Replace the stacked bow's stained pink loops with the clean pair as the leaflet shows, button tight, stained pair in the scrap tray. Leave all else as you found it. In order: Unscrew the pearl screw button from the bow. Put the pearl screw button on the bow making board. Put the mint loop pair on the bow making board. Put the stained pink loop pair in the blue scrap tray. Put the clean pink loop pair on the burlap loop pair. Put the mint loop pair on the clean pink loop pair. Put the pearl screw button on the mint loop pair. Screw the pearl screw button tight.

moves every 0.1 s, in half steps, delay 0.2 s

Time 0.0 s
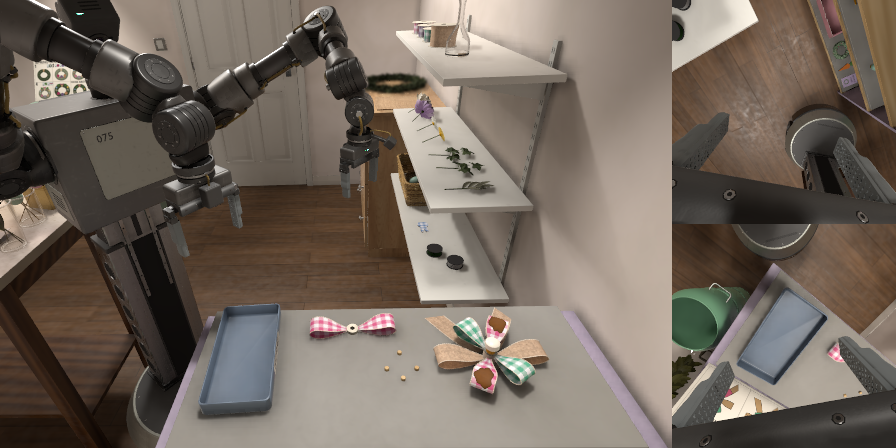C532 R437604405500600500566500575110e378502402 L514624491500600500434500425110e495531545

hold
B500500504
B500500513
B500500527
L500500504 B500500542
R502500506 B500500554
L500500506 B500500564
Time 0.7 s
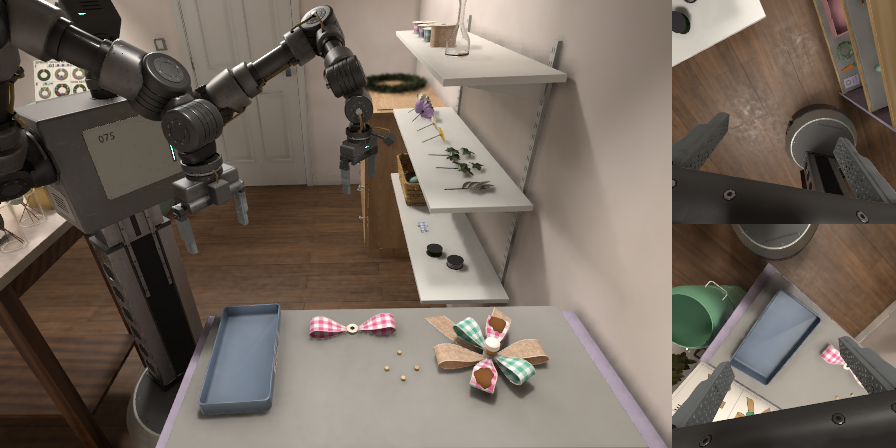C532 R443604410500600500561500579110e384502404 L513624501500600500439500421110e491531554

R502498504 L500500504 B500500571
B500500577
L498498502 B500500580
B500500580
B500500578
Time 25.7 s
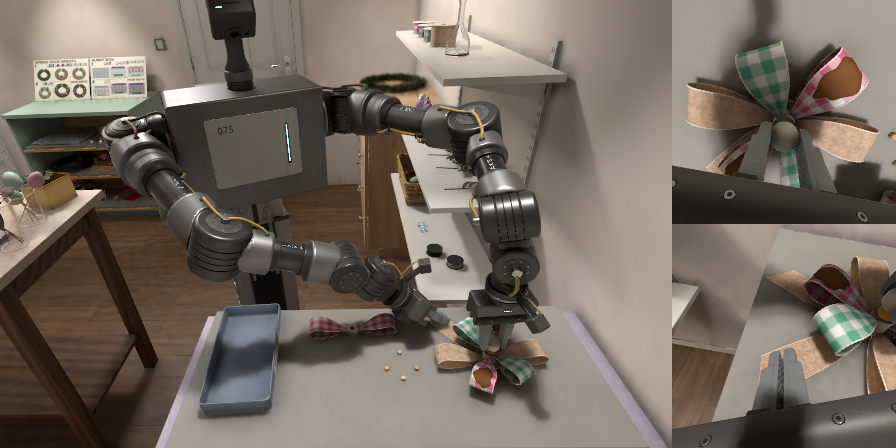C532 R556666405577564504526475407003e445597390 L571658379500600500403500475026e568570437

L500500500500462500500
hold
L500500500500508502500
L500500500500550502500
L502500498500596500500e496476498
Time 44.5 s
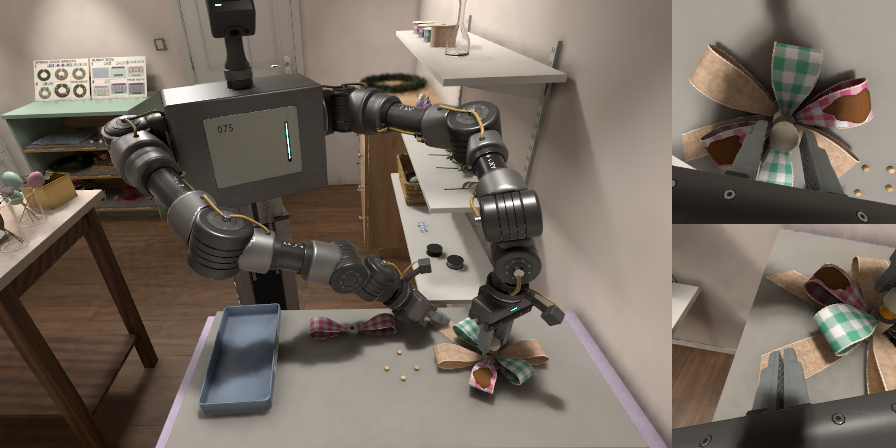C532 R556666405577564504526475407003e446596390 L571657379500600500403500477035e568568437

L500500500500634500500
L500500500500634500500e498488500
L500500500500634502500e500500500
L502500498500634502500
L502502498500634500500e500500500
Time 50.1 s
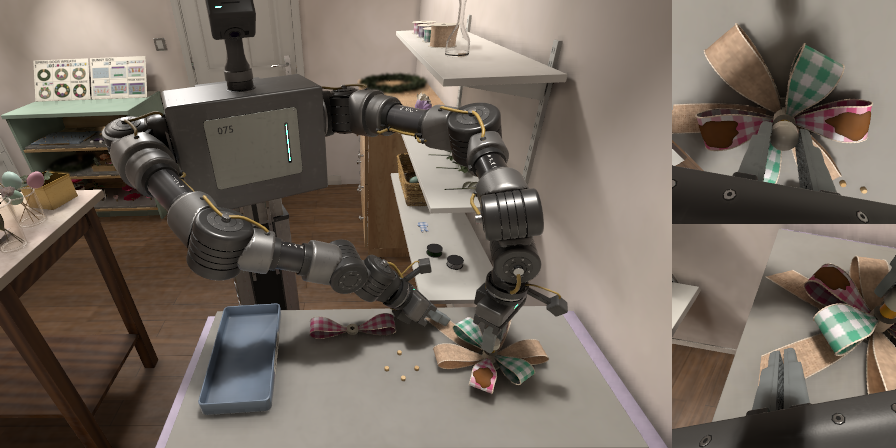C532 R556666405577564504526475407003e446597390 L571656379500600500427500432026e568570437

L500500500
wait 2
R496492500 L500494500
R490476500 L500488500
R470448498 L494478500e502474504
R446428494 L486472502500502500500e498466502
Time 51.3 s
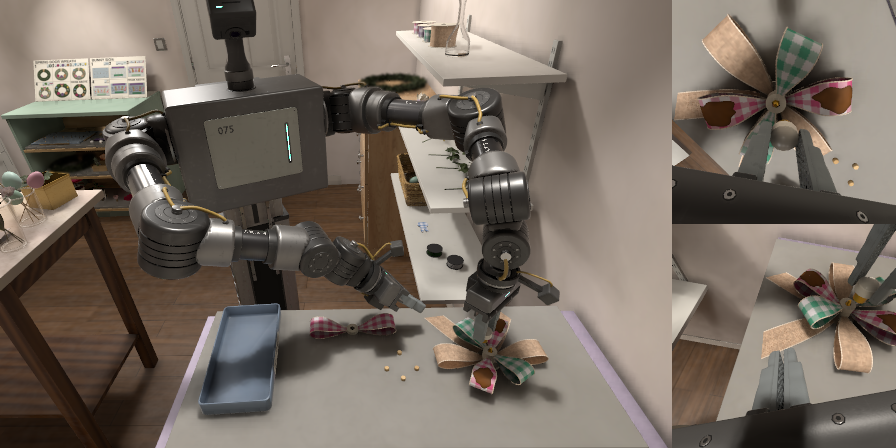C532 R534652401577564504526475407003e426584375 L563649380500600500422500438026e568562438

R358496458 L420498508500524500500
R358496458e358488470 L422498510500522500500
R358496458e356482480 L424500510500522502500
R358496458 L432500508500520502500
R358498458 L442502506502518502500
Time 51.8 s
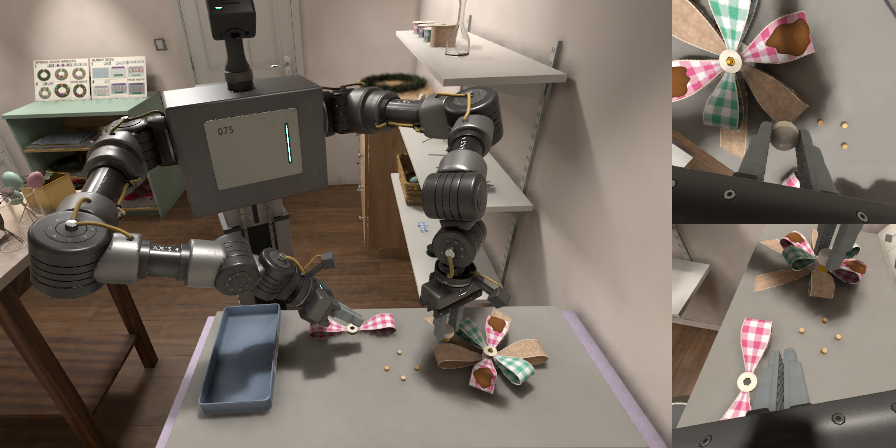C532 R504650392577564504526475407003e400582366 L546649382500600500412500453026e566562437

R356498458 L454506504500516500500
R356498458e344484526 L462516504500514500500
R358496458 L476530504
R360494458 L486542502
R360498458 L496548502
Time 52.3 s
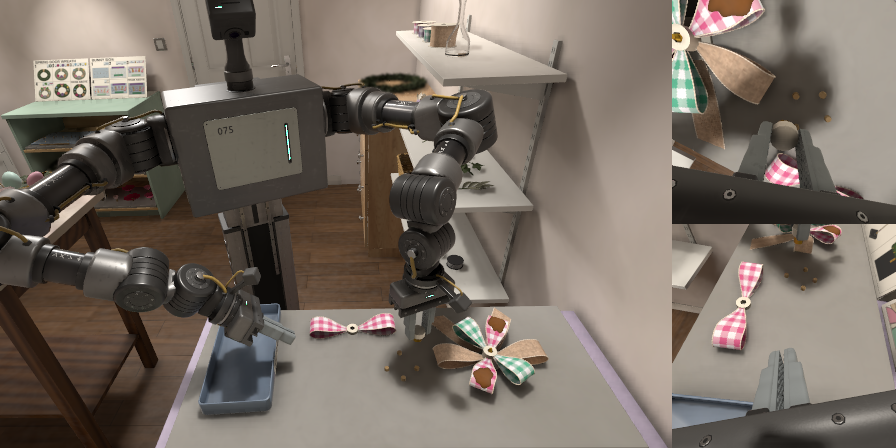C532 R466649380577564504526475407003e356578369 L533652383500600500406500466026e562563433

R360498458 L498546500
R362498458e382482572 L500540500e498520496
R368496460 L498532500
R388496466 L500522502
R410498474 L500516502
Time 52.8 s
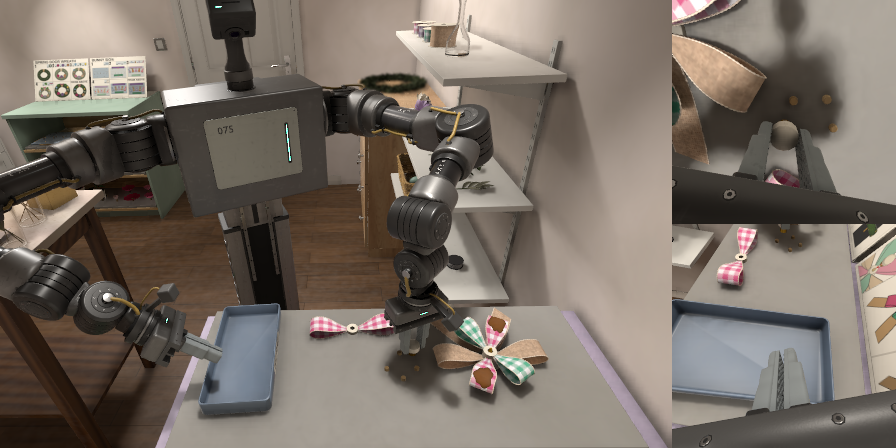C532 R433648371577564504526475407003e326575385 L533662383500600500406500466026e561569432

R438500482 L502512500
R460500488 L502510500
hold
R494500496
hold
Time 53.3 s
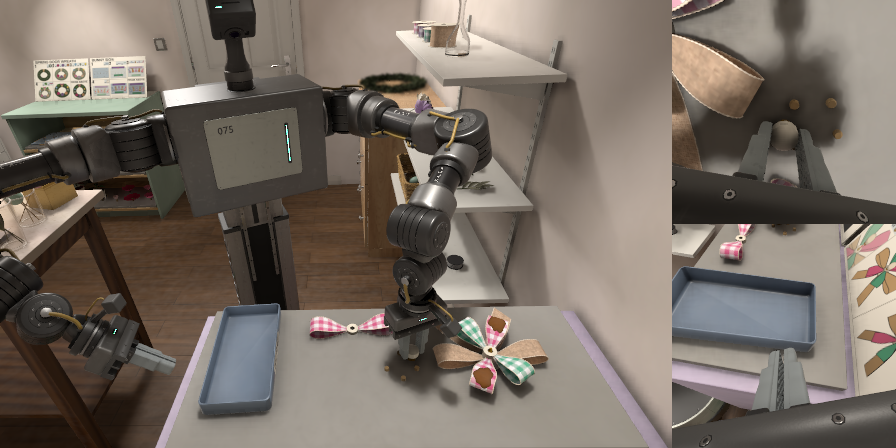C532 R419648366577564504526475407003e317575394 L532665383500600500406500466026e561571431

R500500500
hold
L500502500500500500513
hold
hold
hold
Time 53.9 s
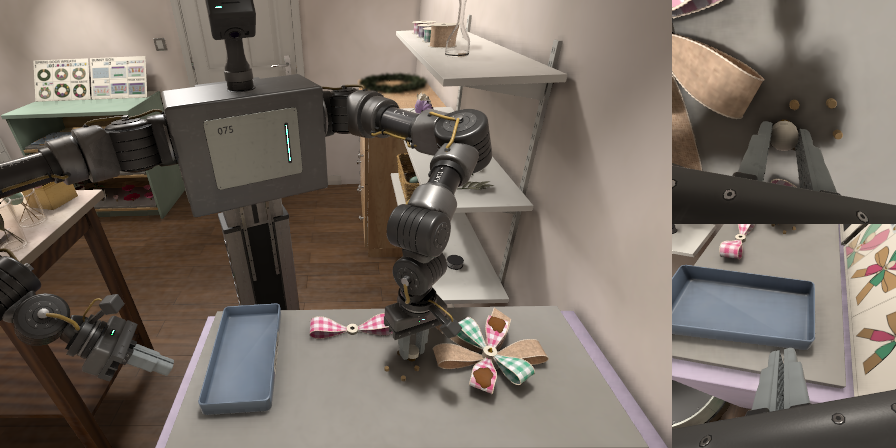C532 R419648366577564504526475407003e317575394 L532665383500600500406500466039e561571431

L500490500
L500472500
L504452500
L508436500
L532442498500506500500
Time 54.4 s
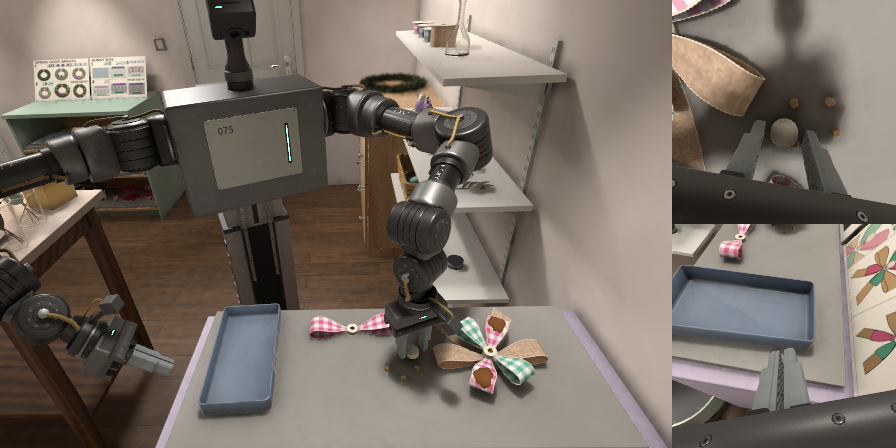C532 R419648366577564504526475407003e317575394 L533661383500600500406500466039e561569432

L570458492500516500500
L608482490502526500500e526478524
L630494488500532500500e524484522
L630500488500532500500e518488518
L616500488500528500500e510498510
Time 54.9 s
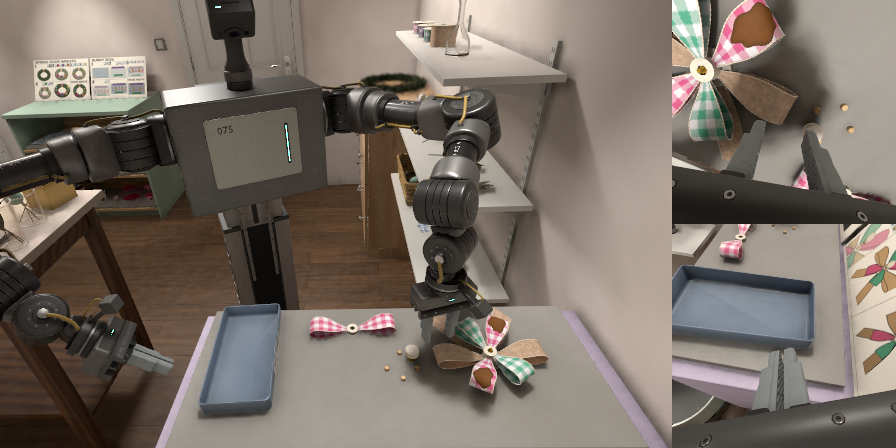C532 R419648366577564504526475407003e317575394 L551652381499600500402500480039e566562437

L588498490500522498500
L560498494500514498500
L532500496500508498500
L514500498
L504500500
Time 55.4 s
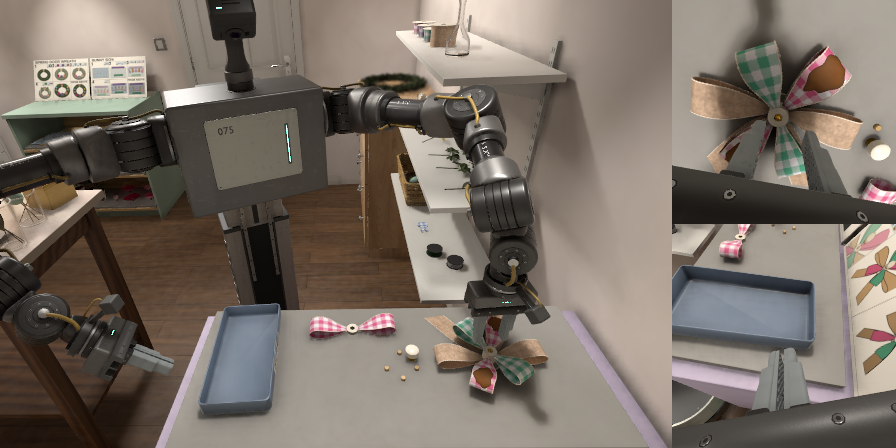C532 R419648366577564504526475407003e317575394 L570652379500600501400500496039e567562437

hold
hold
L500514500
L500528500
L500544502
L500548500
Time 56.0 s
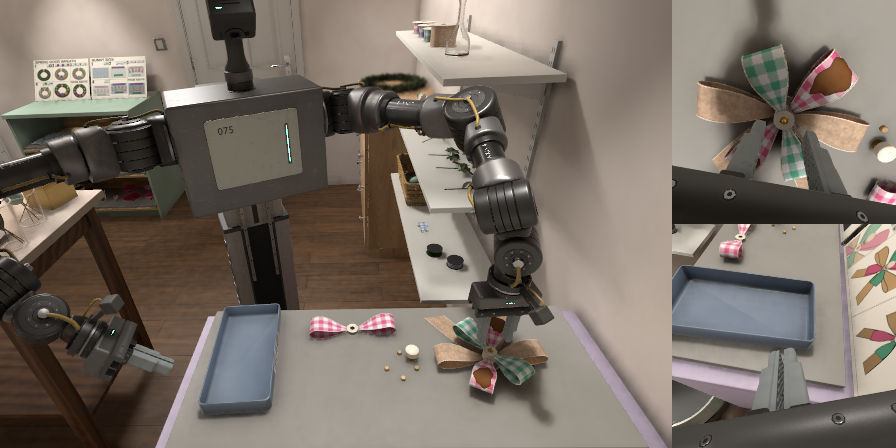C532 R419648366577564504526475407003e317575394 L571653379500600500400500497039e567562437

L500542500
L498528500
L500514502
hold
hold
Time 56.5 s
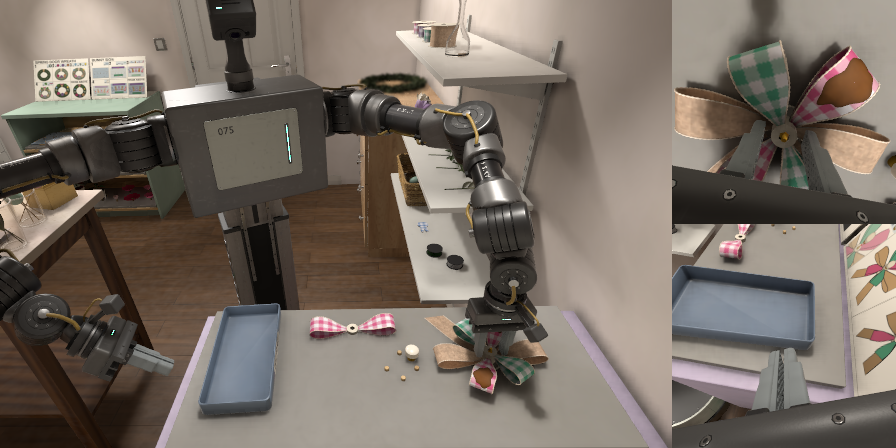C532 R419648366577564504526475407003e317575394 L571663379500600501400500497039e566569436

L500498500498500500479
hold
hold
hold
hold
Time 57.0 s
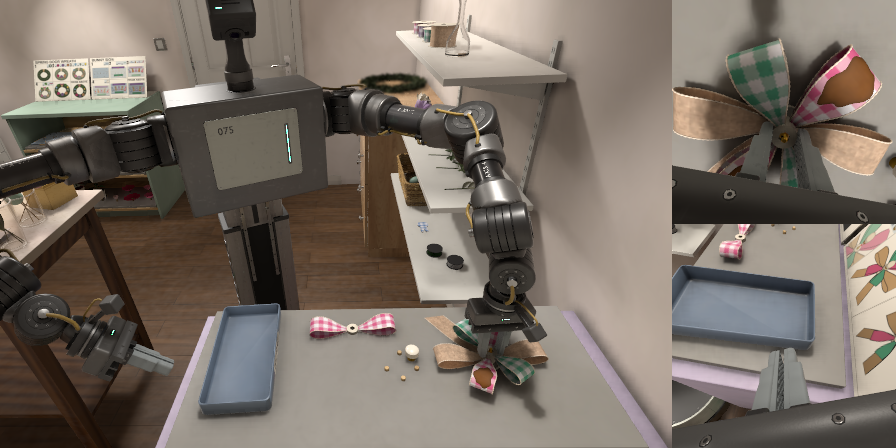C532 R419648366577564504526475407003e317575394 L571663380500600500400500496023e567569437

L500500500500500500492
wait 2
L500486500500500500504
L500472500
L496456498
L490454498502506500500
L478458490502532500500
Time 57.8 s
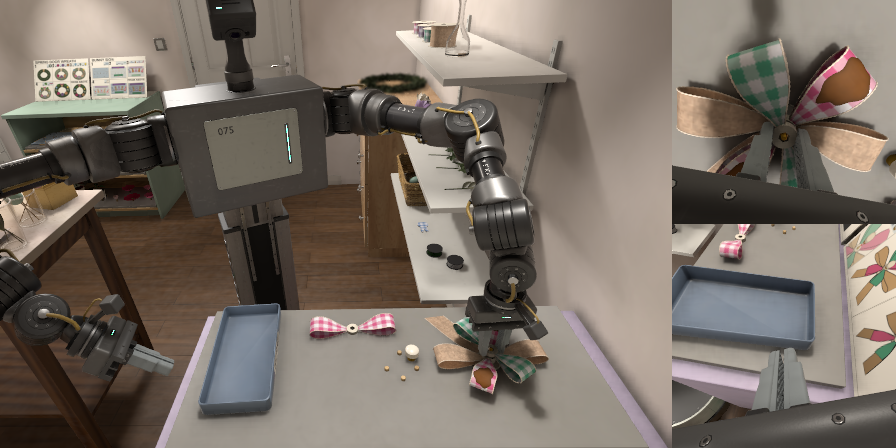C532 R419648366577564504526475407003e317575394 L571659379500600500400500496023e567566437

L462472482500562500500e472466482
L442486474500588500500e464474476
L432494470500600500500e458488470
L426498468500606500500e456502468
L426500466500606500500
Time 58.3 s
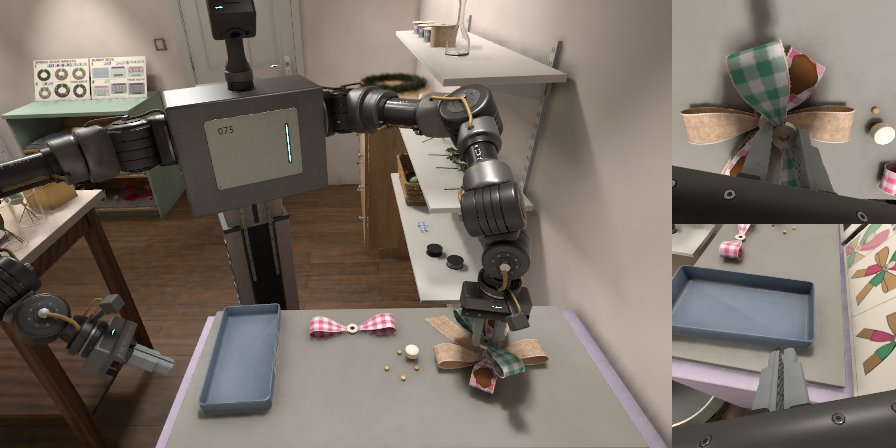C532 R419648366577564504526475407003e317575394 L562652376500600500408500539023e561560433

L426500468500606500500e448498468
L426500468500608500500e444496468
L426498466500608502500e444502470
L426500466498608500500e442504470
L426500466498608500500e438510470
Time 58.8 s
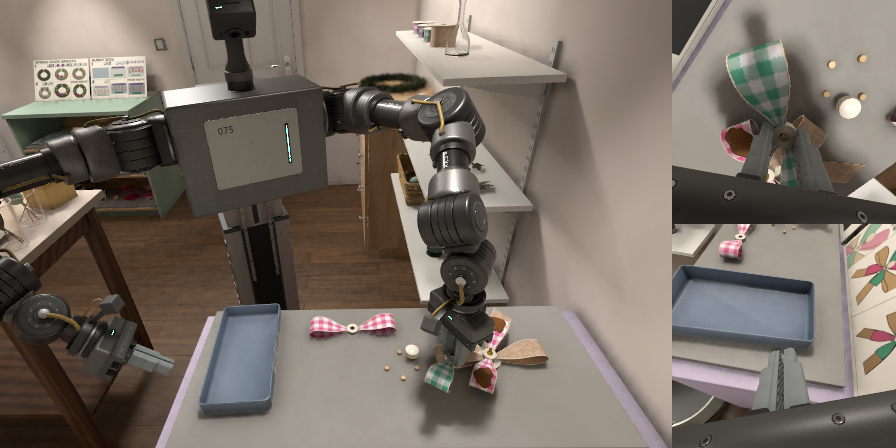C532 R419648366577564504526475407003e317575394 L545652368500600500472500596023e548560425

L428502468498606500500e436508472
L436506472500598500500e440510476
L448518478500584500500e450520480
L466542486500552500500e466542484
L482564492500524500500
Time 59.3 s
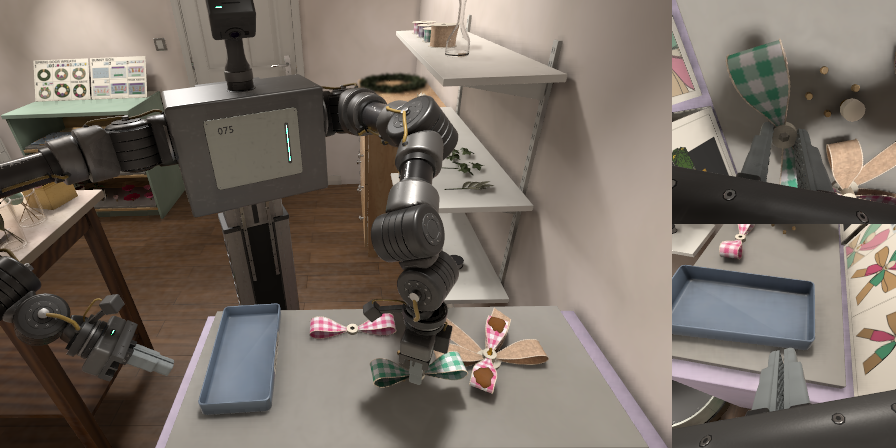C532 R419648366577564504526475407003e317575394 L529652361500600500549500587023e536562420

L494568498
L500556498
L500538500
L500524500
hold
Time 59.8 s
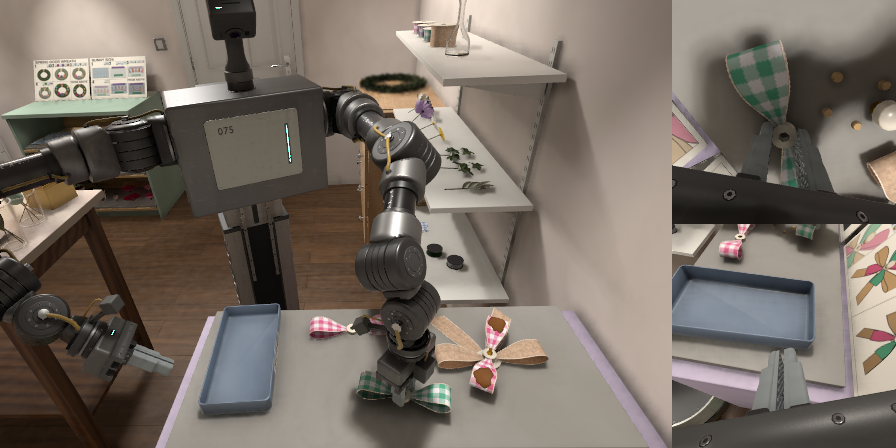C532 R419648366577564504526475407003e317575394 L524666358500600500568500573023e529574417

L500504500
hold
L500500502
hold
hold
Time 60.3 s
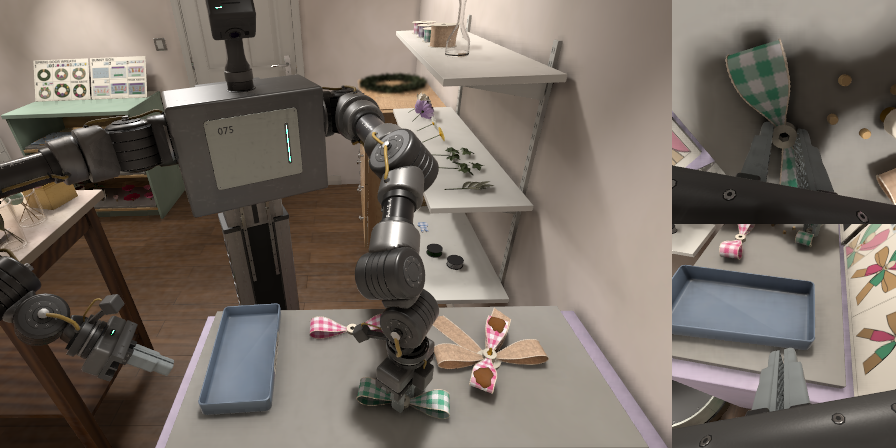C532 R419648366577564504526475407003e317575394 L524668358500600500568500573023e529575417

L500500500500500500516
hold
hold
hold
hold
hold
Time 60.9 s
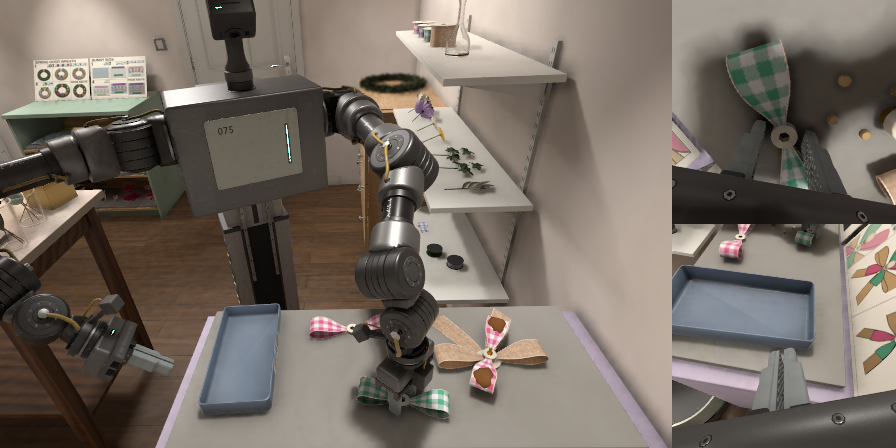C532 R419648366577564504526475407003e317575394 L524668358500600500568500573039e529575417

L502492500
L502478500
L500458500
L500442502
L506434504500494502500
L520436510500484502500
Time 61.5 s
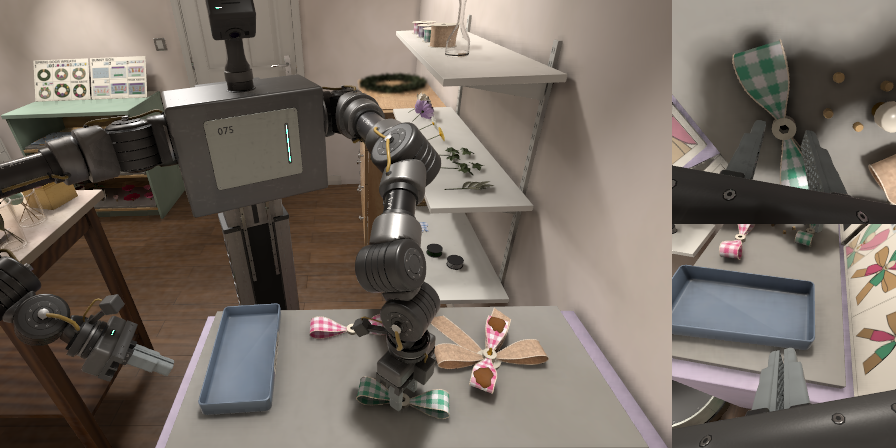C532 R419648366577564504526475407003e317575394 L524662358500600500568500573039e531570417

L548452522500464500500
L582476536500438500500
L608494548502416500500
L622500554502404500500
L620500556502402500500
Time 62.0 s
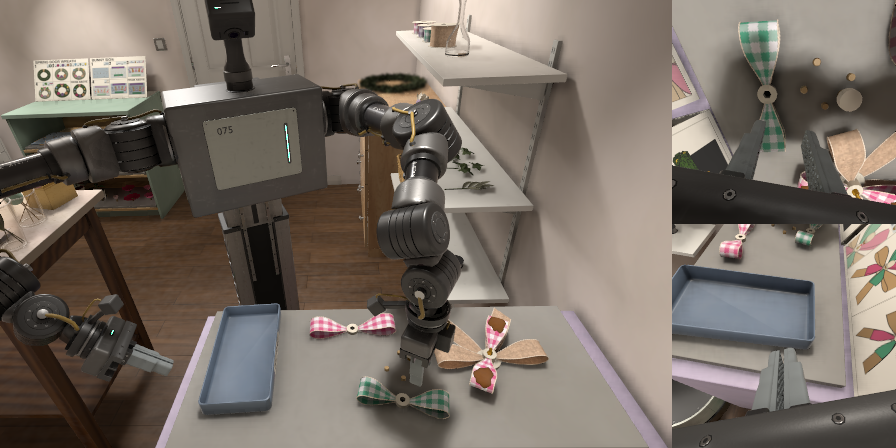C532 R418648366577564504526475407003e317575394 L538652364500600500537500593039e545564423

L618500556500404500500e590502556
L608500550500412500500e574494552
L592500542500426500500
L568500530500446500500
L544500520500464500500
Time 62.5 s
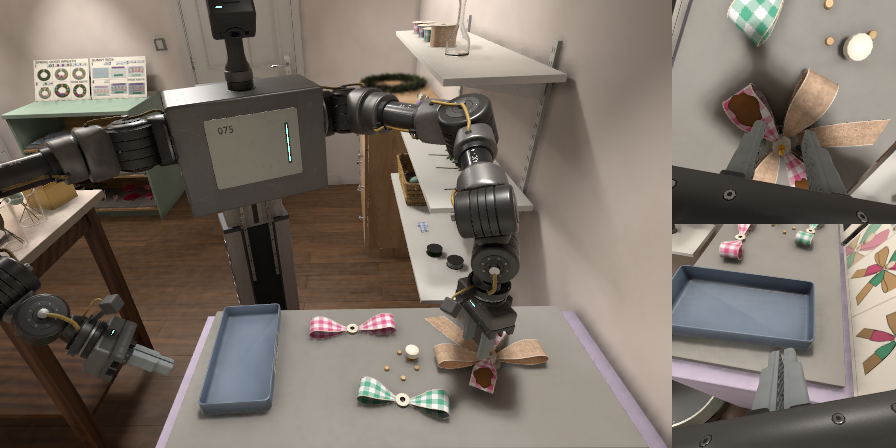C532 R419648366577564504526475407003e317575394 L564652377500600500463500593039e565564435

L524500510500480500500
L510500506
hold
hold
hold
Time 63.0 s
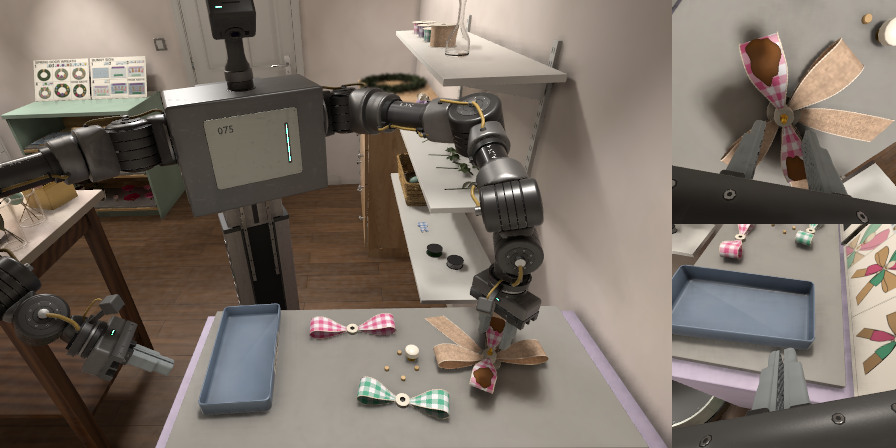C532 R419648366577564504526475407003e317575394 L571652380500600500447500585039e569565438

hold
hold
L498498498
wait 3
L500514500
L502530500
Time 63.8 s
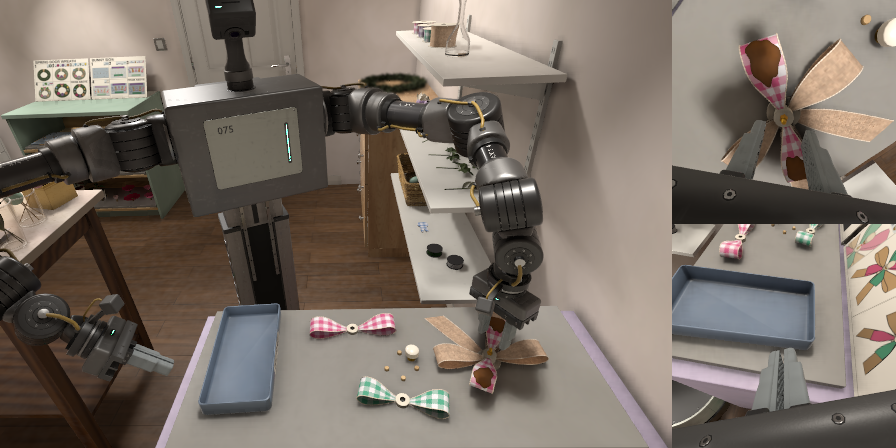C532 R419648366577564504526475407003e317575394 L571652379500600500448500585039e568565438

L502550502
L500558500
L500552500
L500536500
hold
